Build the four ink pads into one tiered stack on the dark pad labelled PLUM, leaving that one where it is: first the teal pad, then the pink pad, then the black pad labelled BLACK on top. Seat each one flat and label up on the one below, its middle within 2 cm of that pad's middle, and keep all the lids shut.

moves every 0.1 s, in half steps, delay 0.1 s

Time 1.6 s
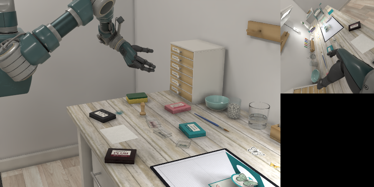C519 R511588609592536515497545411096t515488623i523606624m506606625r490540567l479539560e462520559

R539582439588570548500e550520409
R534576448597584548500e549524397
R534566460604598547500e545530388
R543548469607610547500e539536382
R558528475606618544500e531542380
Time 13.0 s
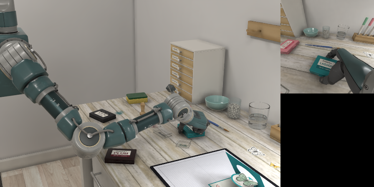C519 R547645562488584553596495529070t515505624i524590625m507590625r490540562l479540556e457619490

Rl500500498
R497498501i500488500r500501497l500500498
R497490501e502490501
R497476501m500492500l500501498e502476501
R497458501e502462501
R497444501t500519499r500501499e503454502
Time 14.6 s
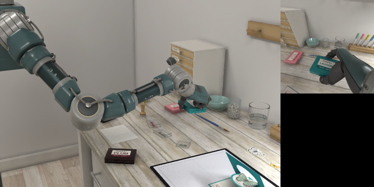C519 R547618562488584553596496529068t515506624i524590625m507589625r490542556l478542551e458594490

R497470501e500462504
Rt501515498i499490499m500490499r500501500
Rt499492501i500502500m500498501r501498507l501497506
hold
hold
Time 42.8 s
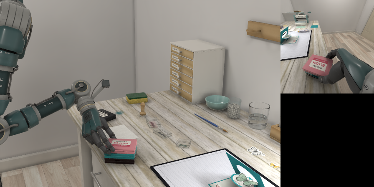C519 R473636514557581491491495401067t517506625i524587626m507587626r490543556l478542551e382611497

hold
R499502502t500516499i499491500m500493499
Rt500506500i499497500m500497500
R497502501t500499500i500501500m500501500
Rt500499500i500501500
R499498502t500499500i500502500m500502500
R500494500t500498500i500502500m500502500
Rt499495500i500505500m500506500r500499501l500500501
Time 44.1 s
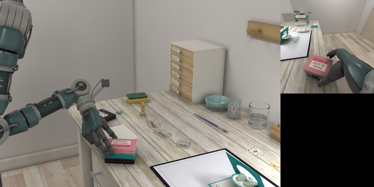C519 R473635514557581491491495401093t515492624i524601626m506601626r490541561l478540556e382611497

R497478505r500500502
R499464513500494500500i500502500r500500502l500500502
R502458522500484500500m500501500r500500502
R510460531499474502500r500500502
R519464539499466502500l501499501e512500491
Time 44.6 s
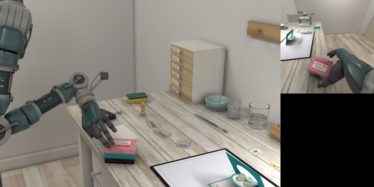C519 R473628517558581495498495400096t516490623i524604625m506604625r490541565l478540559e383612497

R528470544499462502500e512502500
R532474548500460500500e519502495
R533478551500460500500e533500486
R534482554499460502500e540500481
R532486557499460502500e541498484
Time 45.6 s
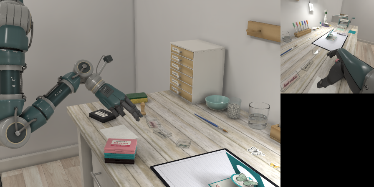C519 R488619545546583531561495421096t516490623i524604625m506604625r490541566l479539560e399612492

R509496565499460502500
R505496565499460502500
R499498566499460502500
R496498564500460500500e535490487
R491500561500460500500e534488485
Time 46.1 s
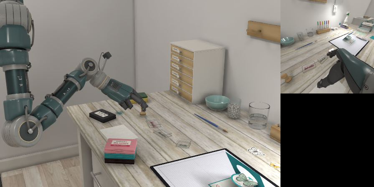C519 R490618562532584544585495447096t516490623i524604625m506604625r490541566l479539560e408611491

R485502558499460502500e532488484
R482502556499460502500e530488487
R478502554499460502500e529488485
R474504550498460499500e529486482
R470506545498460499500
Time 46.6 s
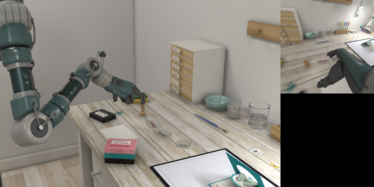C519 R485619577515585551598496479096t516490623i524604625m506604625r490541566l479539560e416609488

R467508541500460500500
R467510539499460502500
R464512535497460501500
R463510532498460499500
R461514528498460499500
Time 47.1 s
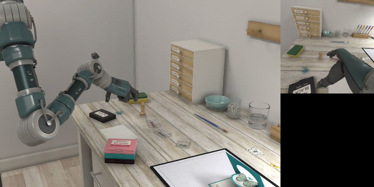C519 R477621587497585552599496514096t516490623i524604625m506604625r490541566l479539560e423605484

R461516524500460500500
R460520519499460502500
R461522517497460501500
R463526516498460499500
R466532515498460499500
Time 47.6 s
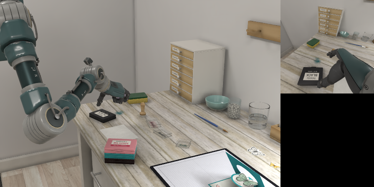C519 R467626592479586547588496547096t516490623i524604625m506604625r490541566l479539560e430599479

R470536513500462500500
R477538512500466500500
R485540510500476500500
R492538509498486499500e518494505
R496530507
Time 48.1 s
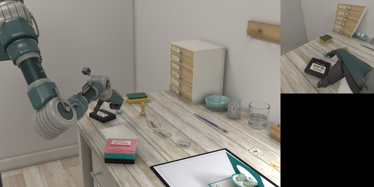C519 R461635594468586539572496569096t516490623i524604625m506604625r490541566l479539560e437595478

hold
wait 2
R497500501
hold
R496504502
R496508502
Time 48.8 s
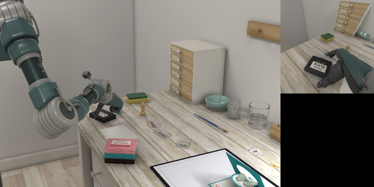C519 R461638595468586538571496570096t516490623i524604625m506604625r490541566l479539560e438595479

R496512502
R498512503
R499512502
R497510501
R497512501
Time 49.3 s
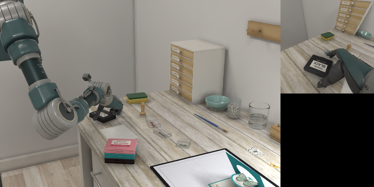C519 R461641595468586538571496570096t516490623i524604625m506604625r490541566l479539560e437596480

R497512501
R497512501
R497510501
R497510501
R497510501
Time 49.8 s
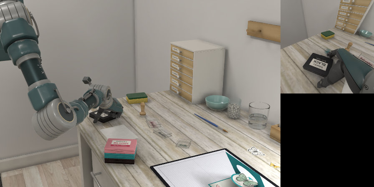C519 R461644595468587538571496570096t516490623i524604625m506604625r490541566l479539560e436597480

R497500501
R497498501499500502500
hold
hold
hold
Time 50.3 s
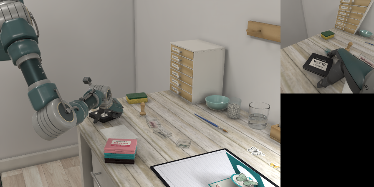C519 R461644595467586539571496570096t516490623i524604625m506604625r490541566l479539560e436597480

hold
Rt499501500i500499500m500499500
R497500501t499510501i500494500m500493500
Rt500515501i500489500m500488500
Rt500514500i500488500m500487500
Rt500512500i500488500m500487500
Rt500506500i500488500m499488500
Rt500507500i500498500m499500500
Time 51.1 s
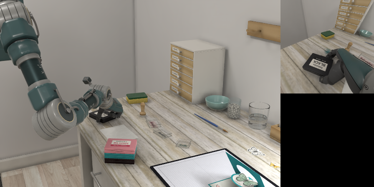C519 R461644595468586539571496570070t515506624i524590625m507591625r490541566l479539560e436597480

Rt501516499i500497500m499499500r500500498l500500498
Rt502524498i499494500m499497500r500500497
Rt502523498i499490500m499493500l501500497
Ri499488500m499491499r500500497
Rr500500497l501501497
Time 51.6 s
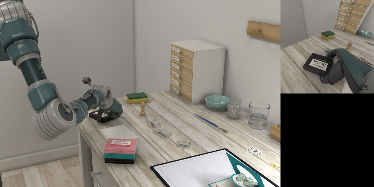C519 R460644595468586539571495570067t515508624i524590625m507590625r490540563l479539557e436597480

hold
Rr500500497l500500498
R497496501t501522498m500491500l500500498
R498482499r500500497l500500498
R498468496500502500500
R500456491500510500500
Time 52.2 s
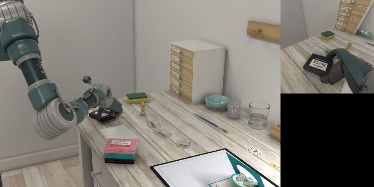C519 R461642595467586539572496570067t515508624i524590625m507590625r491540558l479540553e437596480

R501456487500518500500r499501499l500501499
R499460486502528501500
R499468486502536501500
R501472487502540501500r500501499l500501499
R503474486501540498500
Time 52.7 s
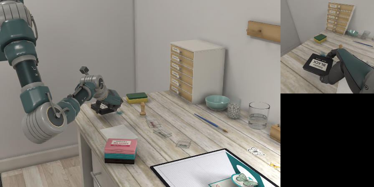C519 R461633592476586545585496553067t515508624i524590625m507590625r490541557l479541552e430598477

R506476485501540498500
R506478485500540500500r500502499
R506480485500540500500
R506482485500540500500
R507482483501540498500
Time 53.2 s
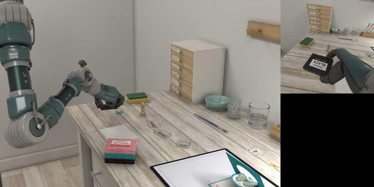C519 R464627588493586551598496520067t515508624i524590625m507590625r490543556l478542551e415605481

R508482482501540498500
R509484480501540498500e455520534
R509484480502540501500e459518536
R512486479502540501500e461516540
R512486479500540500500e461516545
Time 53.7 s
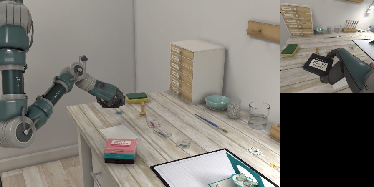C519 R468623582510585552599497486067t515508624i524590625m507590625r490543556l478542551e403611490

R513486477501540498500e466514543
R513486473501540498500e469514542
R513488468501540498500e475512541
R514488467500540500500e498508529
R515488465500540500500e513504517
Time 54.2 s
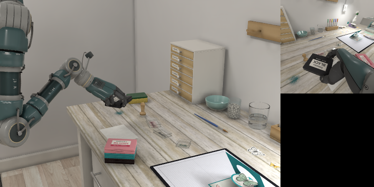C519 R472620575528585545588496453067t515508624i524590625m507590625r490543556l478542551e394615501

R517488461501540498500e522502510
R515490458501540498500t503522498e520502509
R512492454501540498500e516502512
R512492450500540500500e505504516
R511492444500540500500e496504519
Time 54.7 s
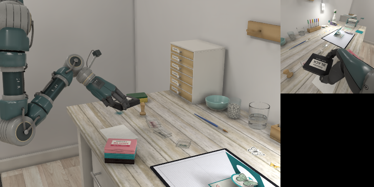C519 R477618564542584533566496425067t516508624i524590625m507590625r490543556l478542551e398616504

R510494437498540499500e491502516
R506496432498540499500e489500507
R503498426501542498500e486500504
R499498421501540498500e485500498
R492502417499540497500e479498493
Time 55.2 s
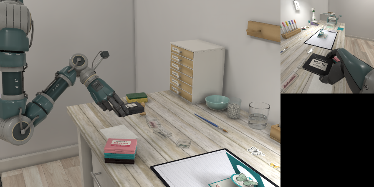C519 R479617546552584517536497407067t516508624i524590625m507590625r490543556l478542551e396616507

R485506413498540499500e475496488
R480510410500540500500e468492484
R474516412500540500500t501521497e463492484
R474524423499536497500e461492487
R478530437498530499500e466494490
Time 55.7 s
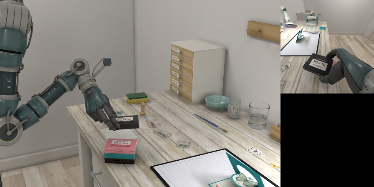C519 R475620523554584499503496400067t516508624i524590625m507590625r490543556l478542551e389615504

R487532458500520500500e476494493
R495530476500512500500
R498520492
hold
hold
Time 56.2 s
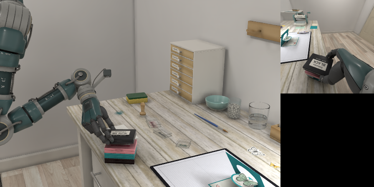C519 R473627514554584491490496401067t516508624i524590625m507590625r490543556l478542551e383613503

hold
hold
R501504503
R502508504t500521498
R502510504
R501510503
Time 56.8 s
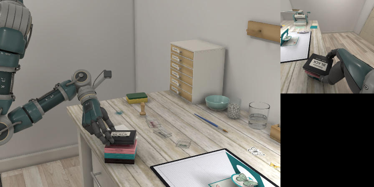C519 R473628515554584491490496401067t515508624i524590625m507590625r490543556l478542551e383613503

R499512502
R499512502
R499510502
R499508502
R497508501
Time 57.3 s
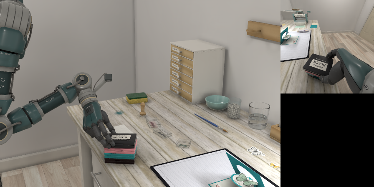C519 R474631515554584491490496401067t514508624i524590625m507590625r490543556l478542551e382613503

R497508501
R499500502
hold
hold
R499500502
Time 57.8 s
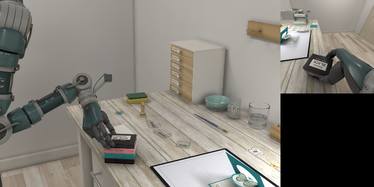C519 R473631515554584492490496401067t515508624i524590625m507590625r490543556l478542551e382613503

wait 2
Rt501519498m500492499
R499502502t501509500i499495501m500496500
Rt500499500i500501500m500501500
Ri500501500
R499498502t500499500i500502500m500502500
R499494502t500498500i500502500m500502500
Rt500496500i500503500m500504500
Rt500489500i500508500m500509500r500498504l500499504
Rt500487500i500510500m500511500r500499503l500499503
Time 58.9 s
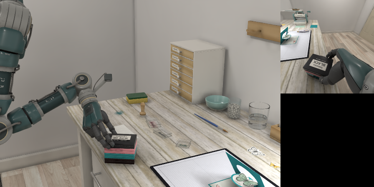C519 R473631515554584491490496401076t515503624i524595625m507595625r490543556l478542551e382613503

Ri500505500m499507500r500498506l501498506
Rm499501500r500499504l500500503
R499492502i500498500m500498500r500500504l500500503
R499480502t500501500m500498500r500500502l500500502
R497462501r500500502
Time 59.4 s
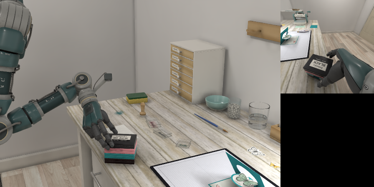C519 R474630515554584491490496401095t515492624i524601625m506602625r490541563l478540557e382613503

R497448501r500500502
R498432499r500500502l501500501e533506503
R502418497r500499501
R506410485r500499501e545512526
R511412472l500499501e541512549
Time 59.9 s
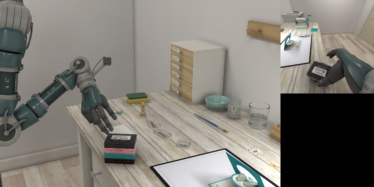C519 R474614514554584492490496401093t516493624i524601625m506601625r490541566l479540559e388615505

R515430460e537510544
R519454454e534504513
R520476452e525500489
R518488460e514496483
R509496475e507498488
